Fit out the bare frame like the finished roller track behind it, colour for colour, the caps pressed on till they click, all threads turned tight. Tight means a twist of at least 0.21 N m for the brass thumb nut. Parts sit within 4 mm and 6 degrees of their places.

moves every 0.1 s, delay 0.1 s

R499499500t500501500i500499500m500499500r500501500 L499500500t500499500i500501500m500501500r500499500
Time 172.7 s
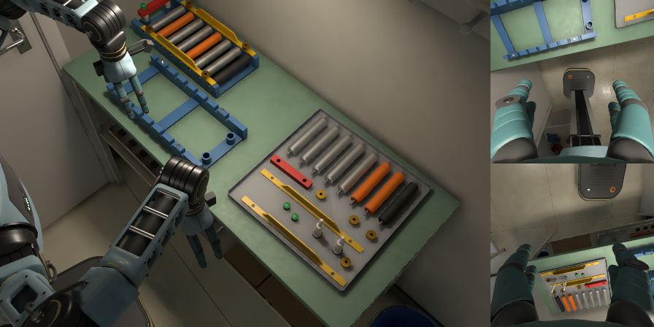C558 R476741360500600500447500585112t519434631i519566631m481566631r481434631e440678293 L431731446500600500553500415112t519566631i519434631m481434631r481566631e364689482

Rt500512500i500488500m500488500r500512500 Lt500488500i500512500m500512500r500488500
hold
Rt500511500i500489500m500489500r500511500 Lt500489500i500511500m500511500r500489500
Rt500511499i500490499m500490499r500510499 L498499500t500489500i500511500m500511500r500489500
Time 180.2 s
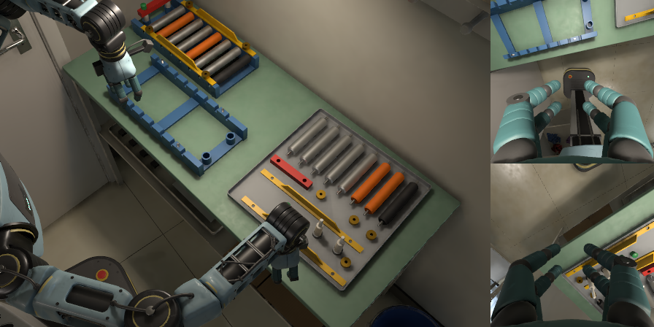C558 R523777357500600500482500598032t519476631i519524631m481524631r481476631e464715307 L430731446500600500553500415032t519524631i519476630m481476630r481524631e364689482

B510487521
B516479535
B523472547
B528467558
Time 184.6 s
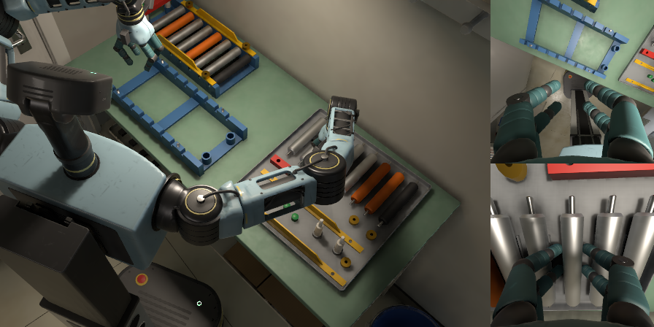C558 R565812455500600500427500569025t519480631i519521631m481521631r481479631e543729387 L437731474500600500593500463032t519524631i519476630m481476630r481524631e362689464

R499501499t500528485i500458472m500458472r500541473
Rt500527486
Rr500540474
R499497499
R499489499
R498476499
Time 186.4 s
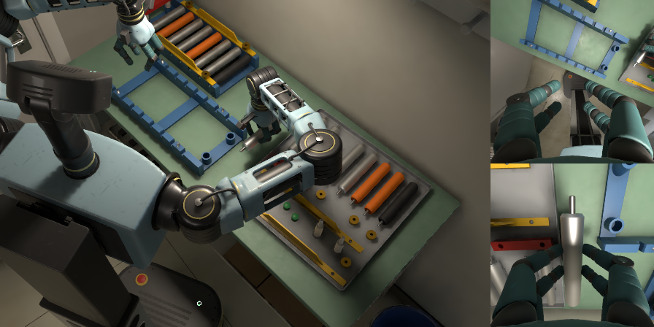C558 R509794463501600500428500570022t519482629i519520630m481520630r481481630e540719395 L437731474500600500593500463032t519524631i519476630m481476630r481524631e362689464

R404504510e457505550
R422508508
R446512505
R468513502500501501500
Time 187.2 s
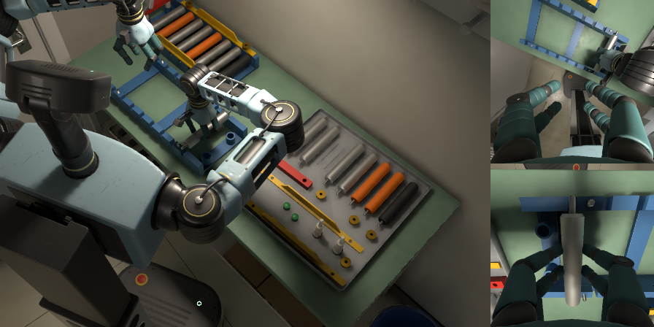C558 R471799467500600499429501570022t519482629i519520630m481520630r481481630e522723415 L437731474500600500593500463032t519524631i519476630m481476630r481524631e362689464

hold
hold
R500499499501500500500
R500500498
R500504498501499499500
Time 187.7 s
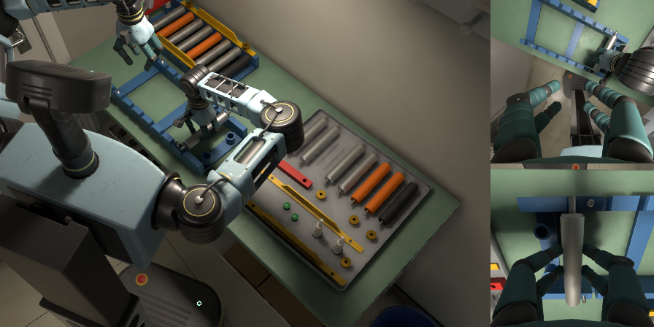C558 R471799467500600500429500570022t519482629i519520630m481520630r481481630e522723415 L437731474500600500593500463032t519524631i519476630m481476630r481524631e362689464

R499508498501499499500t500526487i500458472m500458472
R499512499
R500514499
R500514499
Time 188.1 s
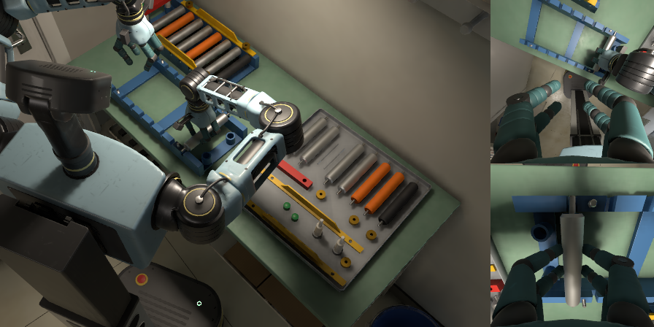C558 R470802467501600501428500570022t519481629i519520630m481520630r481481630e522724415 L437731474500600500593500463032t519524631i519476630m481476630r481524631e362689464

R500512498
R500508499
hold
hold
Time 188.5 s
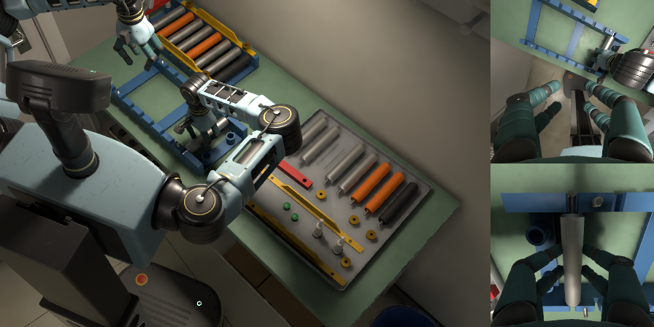C558 R470806467501600501428500570022t519482629i519520630m481520630r481481630e521726415 L437731474500600500593500463032t519524631i519476630m481476630r481524631e362689464

hold
Rt500514495i500476489m500476489r500523490
R500499499t500501500i500501500m500499500r500499500
Rt500498500i500502500m500502500r500498500
R500498499t500498500i500502500m500502500r500498500
R500493499
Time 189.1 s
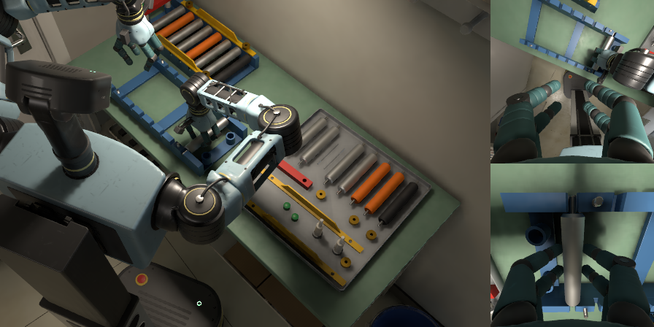C558 R470806467501600501428500569027t519479630i519522631m481522631r481479630e521726415 L437731474500600500593500463032t519524631i519476630m481476630r481524631e362689464

R500487499t500499500
R502478499
R508472498t500499500i500501500m500501500r500498500e508483495
R526472497t500498501i500502500m500502500
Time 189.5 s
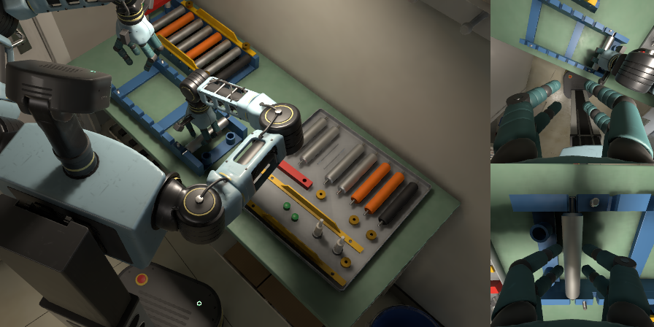C558 R471802467501600501428500570028t519478630i519523631m481522631r481478630e522725415 L437731474500600500593500463032t519524631i519476630m481476630r481524631e362689464

R547476496t500498501r500497500
R572484495t500498501
R590492495
R601497494e535498455
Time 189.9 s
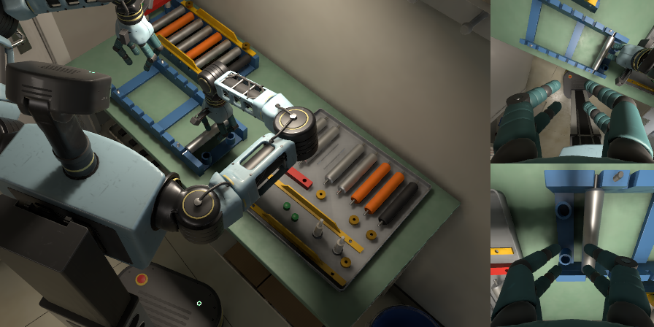C558 R486795466500600501428499569032t519476631i519524631m481524631r481476631e529720408 L436731474500600500593500463032t519524631i519476630m481476630r481524631e362689464

R606499493500499500500e529499459
R607499493e522499465
R607500493
R605501493
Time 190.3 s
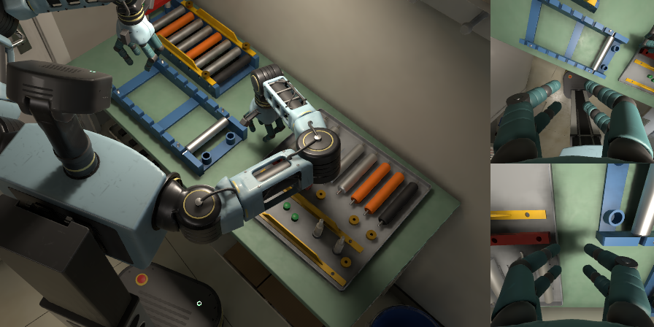C558 R520794465499600501427499569032t519476631i519525631m481524631r481475631e540720395 L437731474500600500593500463032t519524631i519476630m481476630r481524631e362689464

R599504493
R582512494499500499500
R560519495
R536523497
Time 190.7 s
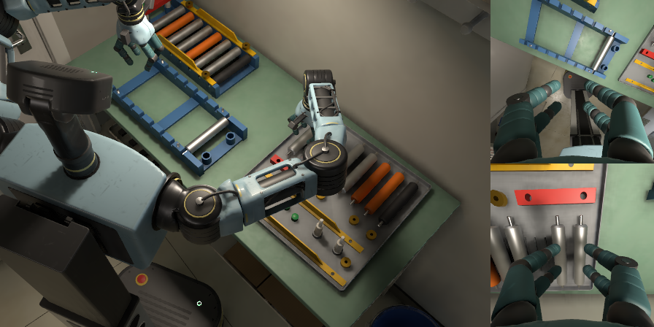C558 R550796464499600501427499569032t519476631i519525631m481524631r481475631e543722389 L437731474500600500593500463032t519524631i519476630m481476630r481524631e362689464

R517523499
R505516500
hold
hold
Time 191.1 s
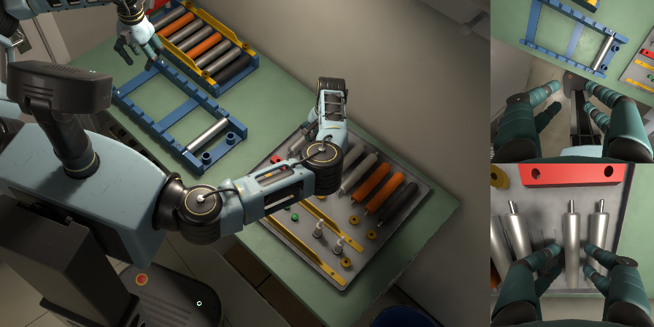C558 R557803463500600500427500569032t519476631i519525631m481524631r481475631e542726391 L437731474500600500593500463032t519524631i519476630m481476630r481524631e362689464

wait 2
R498500499
R498502499e498497503
R498511499e497503505
R498519499e496507507
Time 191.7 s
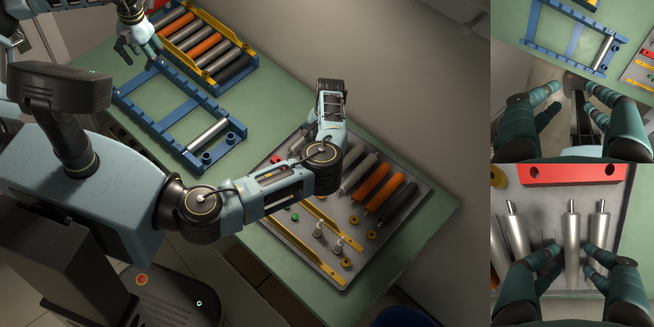C558 R556804463500600500427500569032t519476631i519525631m481524631r481475631e542726391 L437731474500600500593500463032t519524631i519476630m481476630r481524631e362689464

R498524499
R499522499t500505500i500496500m500496500r500504500
R499516499
Rt500505500i500496500m500496500
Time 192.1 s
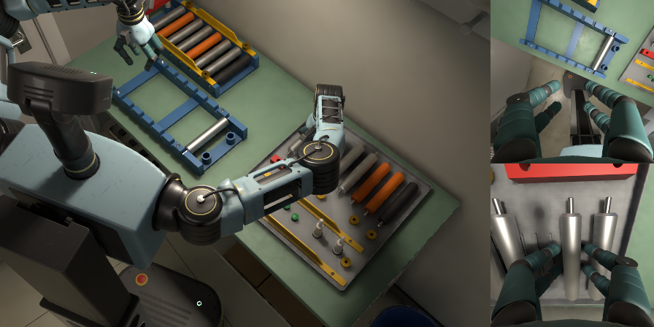C558 R556810463500600500427500569031t519477631i519524631m481524631r481476630e541729393 L437731474500600500593500463032t519524631i519476630m481476630r481524631e362689464

Rt500499500i500499500m500501500r500504500
Rt500501500m500499500r500500501
R499501499t500513495i500482493m500481493r500517494
R499501499t500525489i500466483m500465483r500533484
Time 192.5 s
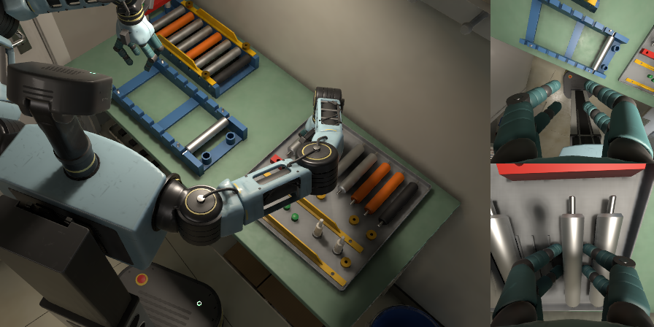C558 R556812463500600500427500569027t519479631i519522631m481522631r481479631e540730393 L437731474500600500593500463032t519524631i519476630m481476630r481524631e362689464

Rt500531484i500457473m500457473r500542473
hold
R499498499t500529485r500540474 L494500500
R499491499 L477500503
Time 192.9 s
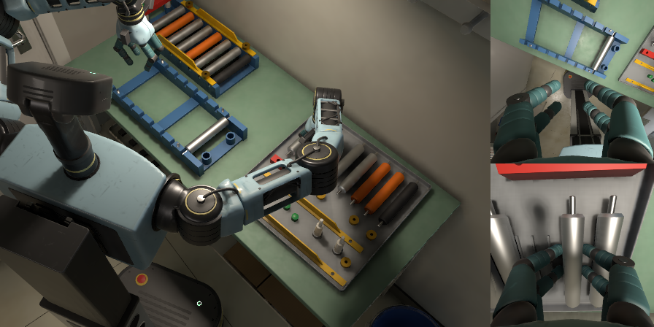C558 R556813463500600500427500569022t519481630i519520630m481520630r481481630e540730393 L437731474500600500593500463032t519524631i519476630m481476630r481524631e362689464

R498478499 L457499506
R496458499 L434499510e442512490
R489441501 L425499510
R473435503 L437500507
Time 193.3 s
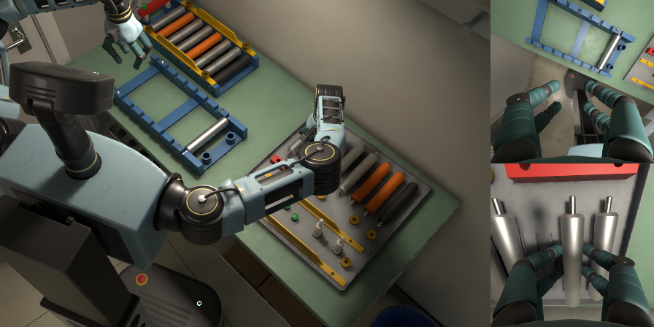C558 R556808464500600500427500569022t519481630i519520630m481520630r481481630e541727392 L427731476500600500593500463032t519524631i519476630m481476630r481524631e352691463

R453442508 L460500504
R431461513e495481510 L481500502
R414479517e489487521
R402492519e483492530
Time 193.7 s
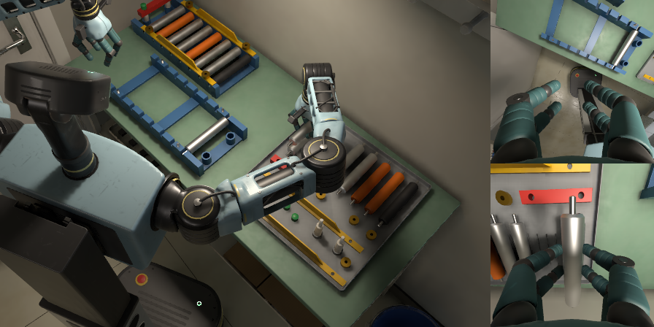C558 R544789466500600501427500569022t519481630i519520630m481520630r481481630e543720390 L411731478501600500593499463032t519524631i519476630m481476630r481524631e339695459

R395497520e476496539 L498500499
R392498520e469498545
R392499520e462499548
R392499519500501501500e455501549
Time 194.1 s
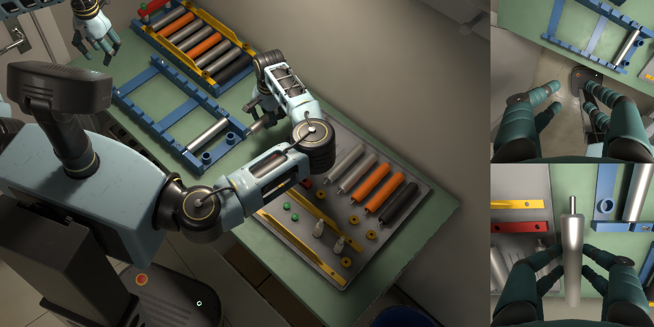C558 R513788472501600500427501569022t519481630i519520630m481520630r481481630e536717400 L410731478500600500593500463032t519524631i519476630m481476630r481524631e339695459

R393500519e447502549
R394500519
R399503518
R412511516
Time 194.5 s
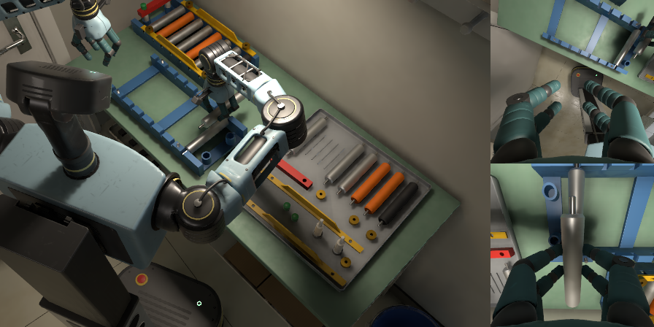C558 R479788479501600500428501569022t519481630i519520630m481520630r481481630e521717416 L410731478500600500593500463032t519524631i519476630m481476630r481524631e339695459

R430521512
R455530507e461519515
R476531503e475516508
R491524500
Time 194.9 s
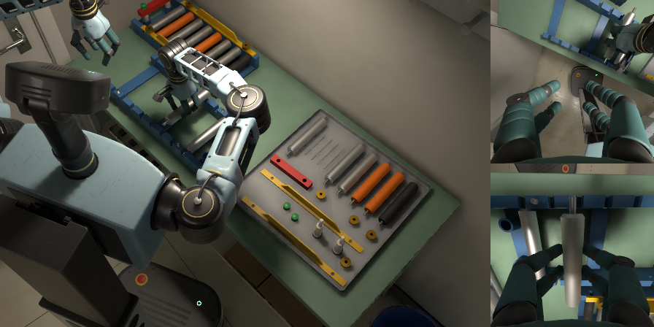C558 R455793483501600499428501569022t519481630i519520630m481520630r481481630e503722425 L410731478500600500593500463032t519524631i519476630m481476630r481524631e339696459

R497514499
hold
hold
R500500499
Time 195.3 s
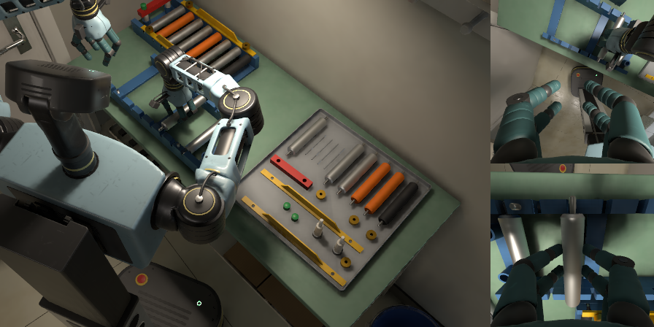C558 R453800484500600500428500569022t519481630i519520630m481520630r481481630e500725426 L410731478500600500593500463032t519524631i519476630m481476630r481524631e338695459

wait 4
R501499498 L501499498
R502499498 L502499498
hold
L502499498
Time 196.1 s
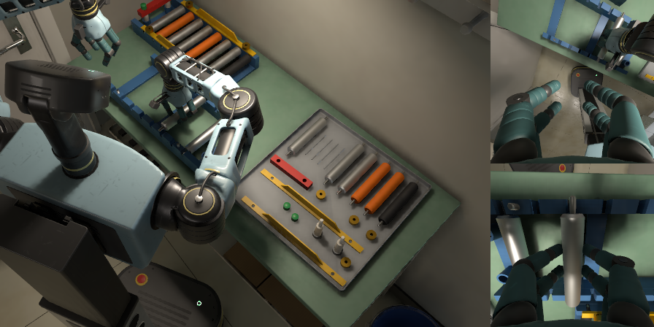C558 R453800484500600500428500569022t519481630i519520630m481520630r481481630e500725426 L410731478500600500593500463032t519524631i519476630m481476630r481524631e339695459

hold
hold
R501498498501501499500
R502499498
R502501499t500528486m500458473r500540473
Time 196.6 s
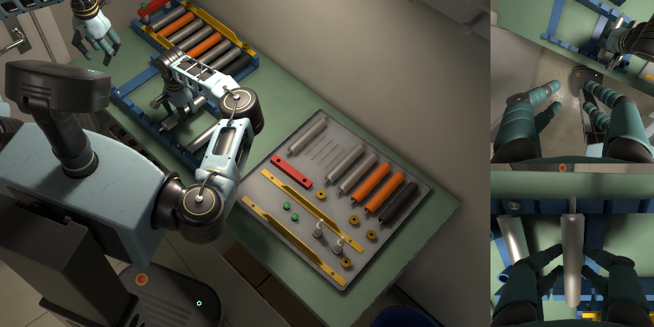C558 R453800484500600500428500570022t519481630i519520630m481520630r481481630e500725426 L410731478500600500593500463032t519524631i519476630m481476630r481524631e339695459

R502505499
R502509499
R501513498
R501514498
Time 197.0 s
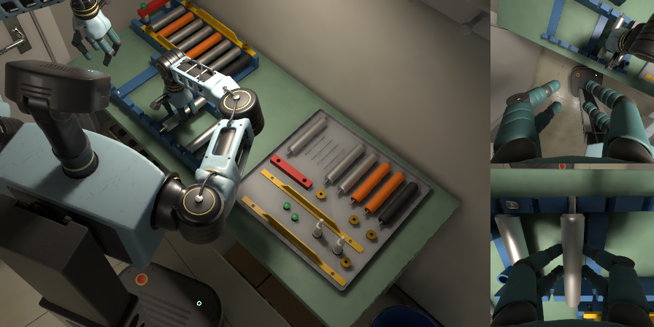C558 R453801484501600501429500570022t519481630i519520630m481520630r481481630e500726426 L410731478500600500593500463032t519524631i519476630m481476630r481524631e339695459

R500513498
R500509499
hold
hold
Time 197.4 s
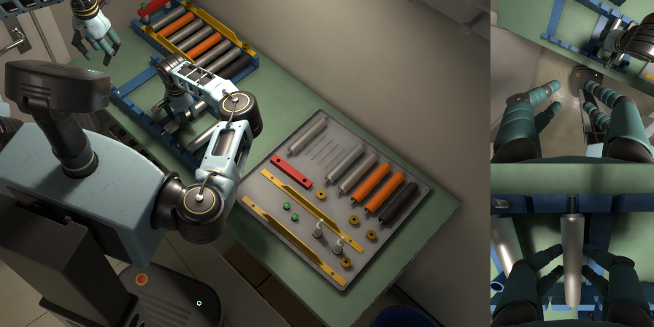C558 R453806484501600501428500570022t519481630i519520630m481520630r481481630e499728426 L410731478500600500593500463032t519524631i519476630m481476630r481524631e339695459

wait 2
Rt500515494i500477490m500476489r500523489
Rt500499500i500499500m500501500r500501500
R501498498t500498500i500502500m500502500r500498500
R501497498t500498500i500502500m500502500r500498500
R501493498t500499500
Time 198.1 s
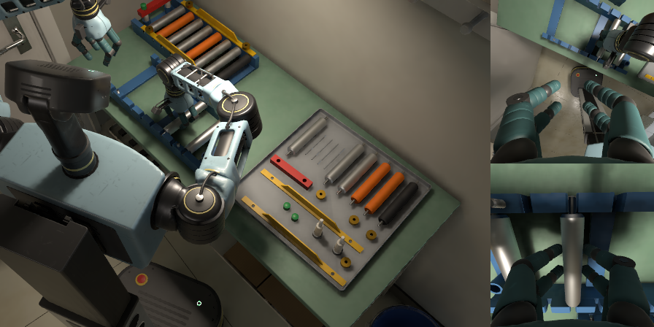C558 R453806484501600501429500570026t519479630i519522631m481522631r481479631e499729426 L410731478500600500593500463032t519524631i519476630m481476630r481524631e339695459

R501486498
R503477498
R507471496t500499500m500501500r500499500
R523471490t500498500i500501500r500498500e526482492
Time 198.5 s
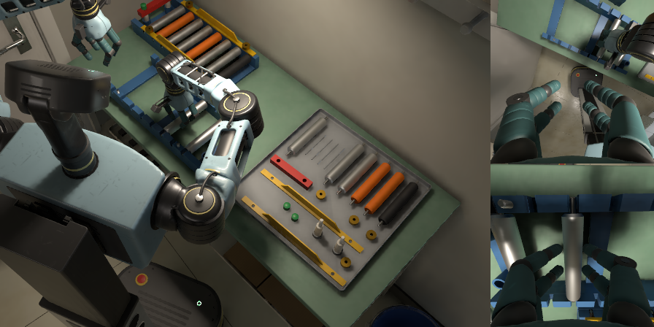C558 R454803483501600501429500570028t519478630i519523630m481523631r481478630e500727426 L410731478500600500593500463032t519524631i519476630m481476630r481524631e339695459

R542476481t500498501r500498501e542480484
R566484473r500498501
R583491465m500501500
R594497461t500499500i500501500r500499500
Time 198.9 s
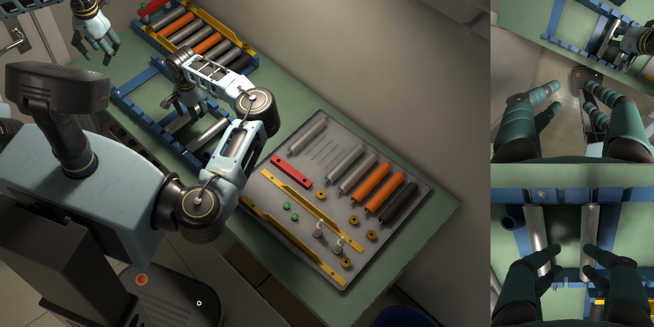C558 R464795479501600501429500570031t519476631i519523630m481523631r481476631e512721421 L410731478500600500593500463032t519524631i519476630m481476630r481524631e339695459

R599499458499499500500i500501501e564494442
R600499458e556494438
R600499457e548494435
R600500457
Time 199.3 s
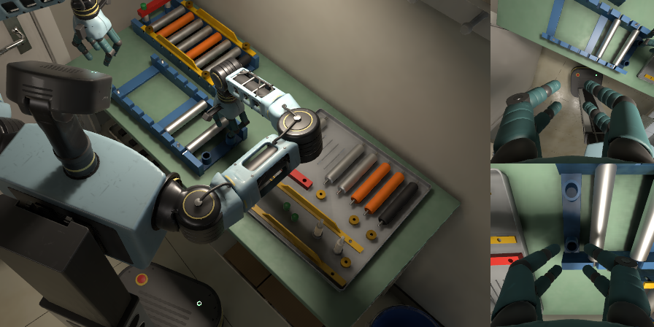C558 R495794468500600502428499570033t519475631i519524631m481524631r481476631e533719404 L411731478500600500593500463032t519524631i519476630m481476630r481524631e339695459

R601500457
R601501457
R601501457e517502445
R601500458
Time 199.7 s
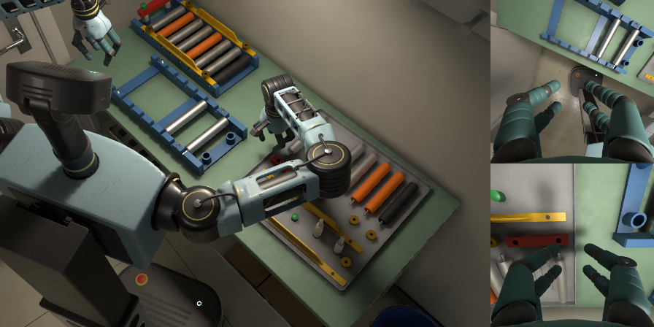C558 R526794455500600501428499569033t519475631i519525631m481524631r481476631e545719383 L411731478500600500593500463032t519524631i519476630m481476630r481524631e339695459

R601500458
R600500458
R599501457
R593504459
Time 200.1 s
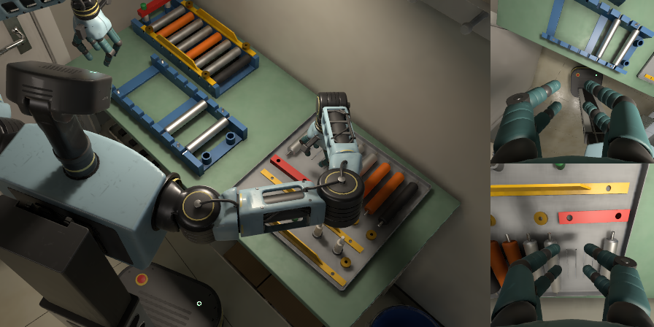C558 R558794443500600501428499569033t519475631i519525631m481524631r481476631e549720368 L411731478500600500593500463032t519524631i519476630m481476630r481524631e339695459

R584508464e500504502
R563516472
R542521481
R522521490
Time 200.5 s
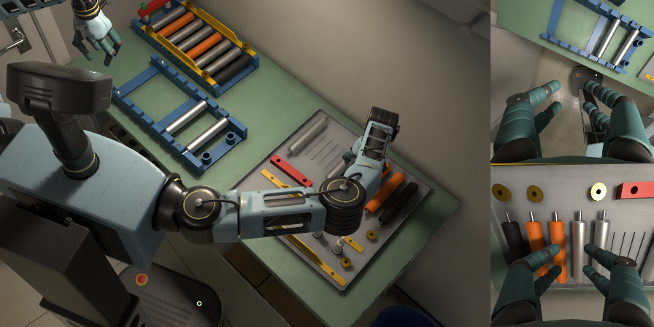C558 R585796432499600501428499569033t519475631i519525631m481524631r481476631e549721367 L411731478500600500593500463032t519524631i519476630m481476630r481524631e339695459

R510518495
R503512498500499499500
hold
hold
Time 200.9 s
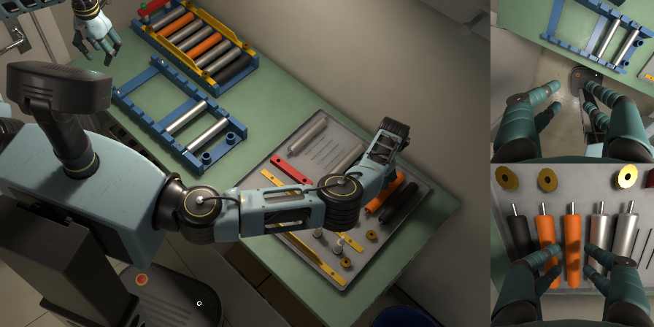C558 R591803430500600501428500569033t519475631i519525631m481524631r481476631e549724369 L411731478500600500593500463032t519524631i519476630m481476630r481524631e339695459

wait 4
R498498499
R497498500
hold
hold
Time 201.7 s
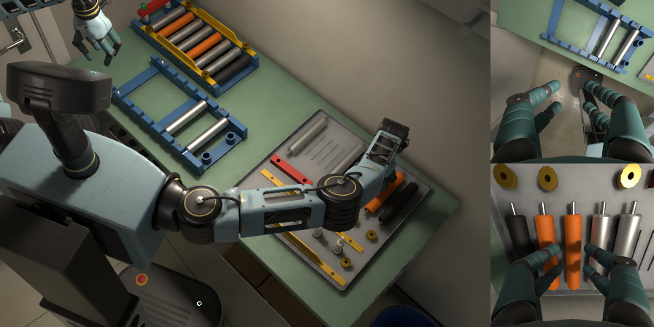C558 R591803429500600501427500569033t519475631i519525631m481524631r481476631e549724369 L411731478500600500593500463032t519524631i519476630m481476630r481524631e339695459

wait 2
R499500500
R499502500
R499511501
R499520501499500500500
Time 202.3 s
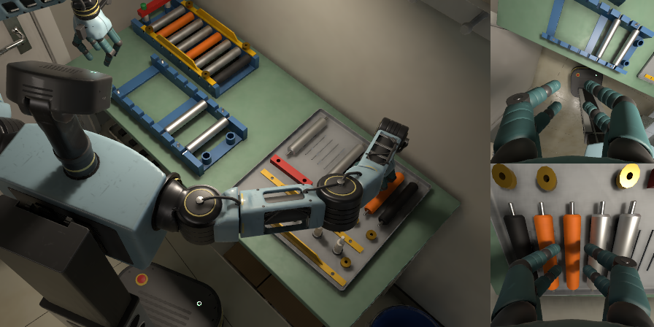C558 R591803430500600501427500569033t519475631i519525631m481524631r481476631e549724370 L411731478500600500593500463032t519524631i519476630m481476630r481524631e339695459

R499525501
R499524500t500505500i500494500m500496500r500505500
R499517500
R499509499t500505500m500496500r500505500
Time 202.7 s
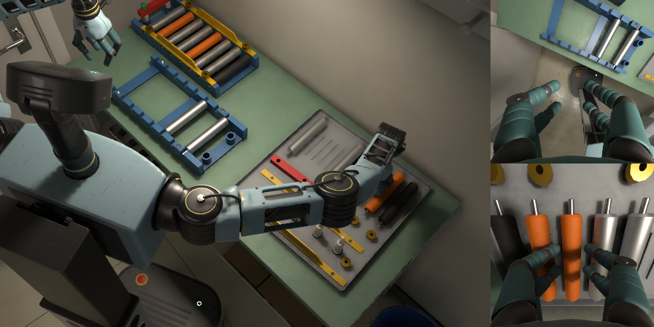C558 R591810430500600500427500569031t519476631i519524631m481524631r481476631e548727373 L411731478500600500593500463032t519524631i519476630m481476630r481524631e339695459

Rt500501500i500498499m500499500r500501500
Rt500512496i500480493m500483495r500517494
Rt500523490i500465482m500467484r500533483
Rt500530484i500456471m500458473r500543472
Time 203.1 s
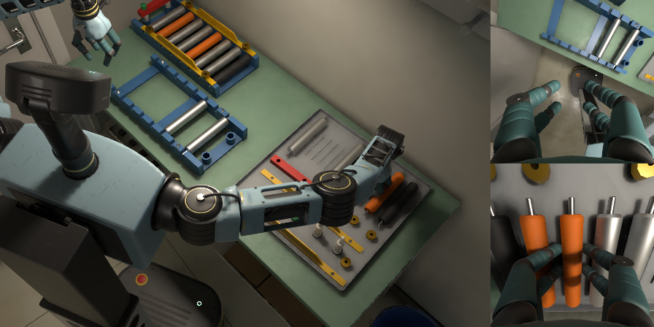C558 R591812430500600500427500569025t519479631i519521631m481521631r481479631e547728374 L411731478500600500593500463032t519524631i519476630m481476630r481524631e339695459

hold
Rr500541473
R499497499 L499500500500498500500
R499489499 L499502502500495500500
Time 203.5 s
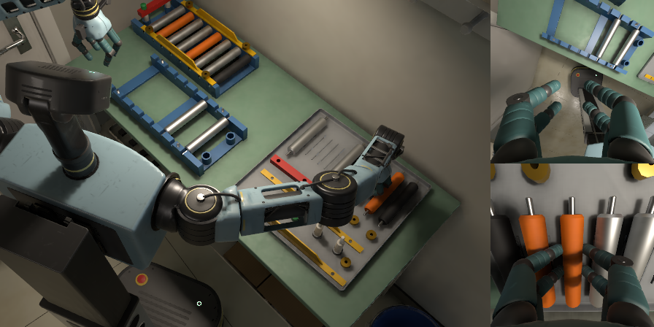C558 R591813430500600500427500569022t519481630i519520631m481520630r481481630e547728374 L411731478500600500593500463032t519524631i519476630m481476630r481524631e339695459

R498473499 L498507508500484500500
R497452500 L495515516500469500500
R486438504e505475482 L492523525500451500500
R470434509e503475481 L490531532500437499500
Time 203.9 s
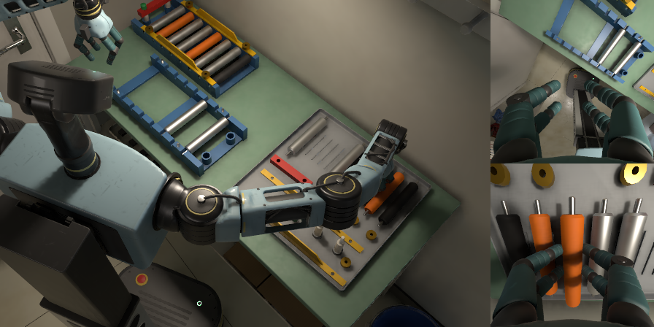C558 R591804430500600500427500569022t519481630i519520631m481520630r481481630e548726371 L411734481500600500599500483032t519524631i519476630m481476630r481524631e339696459

R448446517e502480483 L490536538501428500500
R427465525500501500500e501488491 L490538540501424500500
R411482531e500493503 L490538541501422500500
R402492534e498493514 L490539541501422500500
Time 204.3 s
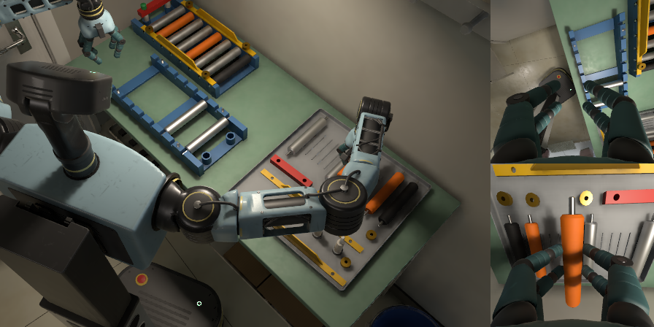C558 R575788436501600500428501569022t519481630i519520631m481520630r481481630e549719365 L408745493500600499582501557032t519524631i519476630m481476630r481525631e339698460

R398496535 L490539542501421500500e509507507
R396498535 L490539541501421500500e512507508
R396498535 L490538542501421500500e514506509
R395500535 L490538541501421500500
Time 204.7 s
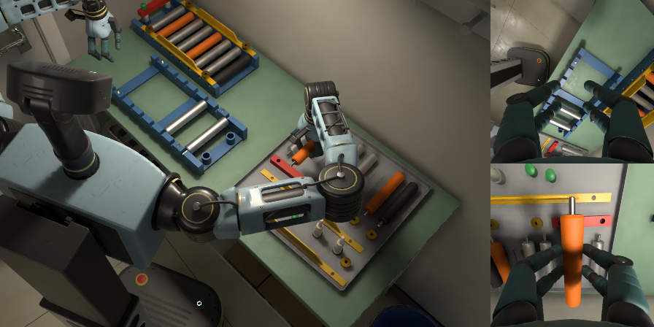C558 R543787448501600500428501569022t519481630i519520631m481520630r481481630e548716371 L405757506500600499510501599032t519524631i519476630m481476630r481525631e341701463

R396500535t500527486i500456470m500458472 L490538541501421500500
R395500535 L490538541501421500500
R396499535501501501500 L491538540501423500500
R395499534 L491536539501426500500
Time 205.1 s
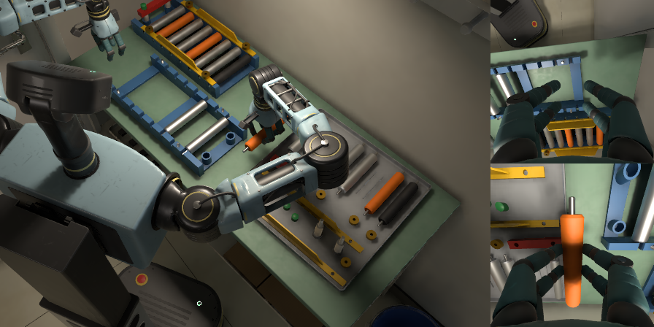C558 R511788459501600499428501570022t519481630i519520631m481520630r481481630e543715389 L402770520500600499431501572032t519524631i519476630m481476630r481525631e346704466

R396499534e448502567 L492531533501436500500
R398500534e440504564 L494523525501450500500
R408506530e439508555 L497515515501467500500
R424517524e444514543 L499507507
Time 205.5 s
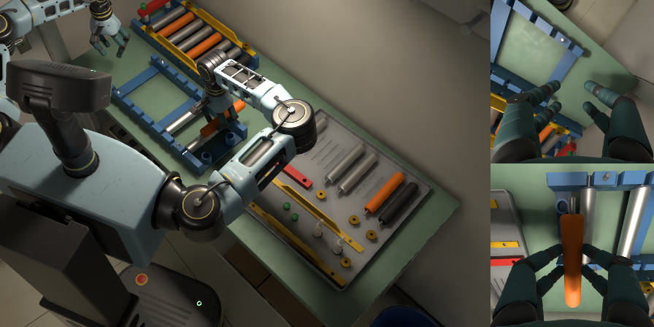C558 R479788470501600499429501570022t519481630i519520631m481520630r481481630e528716410 L400779530500600499401500513032t519524631i519476630m481476630r481525631e353709469

R446526515e457517529
R468532508e470519518
R485528503501500501500 L501499499
R494519500
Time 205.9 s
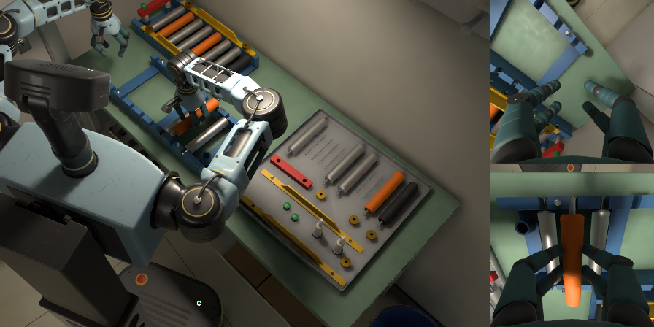C558 R462796476501600499429501570022t519481630i519520631m481520630r481481630e513720421 L399781532500600500400500503032t519524631i519476630m481476630r481525631e355710470

R499509499
hold
hold
hold
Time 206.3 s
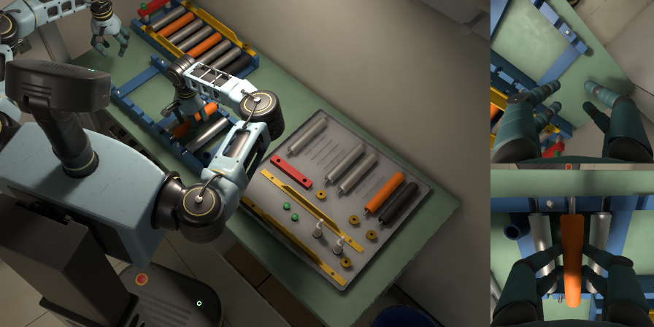C558 R461800476500600500429500570022t519481630i519520631m481520630r481481630e511723422 L399781532500600500400500503032t519524631i519476630m481476630r481525631e355710470

hold
hold
R501499498
R502499498
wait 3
R500499498
R500500497
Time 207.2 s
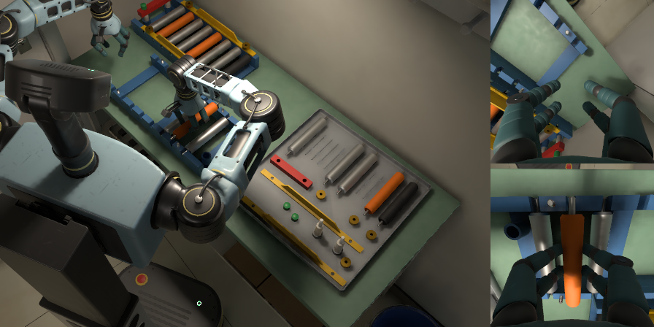C558 R462800476500600500429500570022t519481630i519520631m481520630r481481630e512723421 L399781532500600500400500503032t519524631i519476630m481476630r481525631e355710470

R500502496501500500500
R501504496
R501508497
R501512498
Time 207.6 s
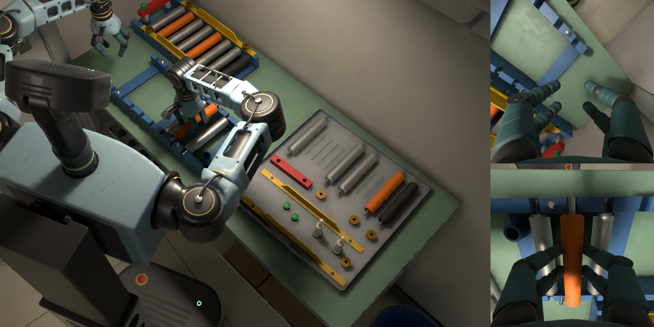C558 R462801475500600501429500570022t519481630i519520631m481520630r481481630e512723421 L399781532500600500400500503032t519524631i519476630m481476631r481525631e355710470

R501514498
R500514498
R500510498
hold
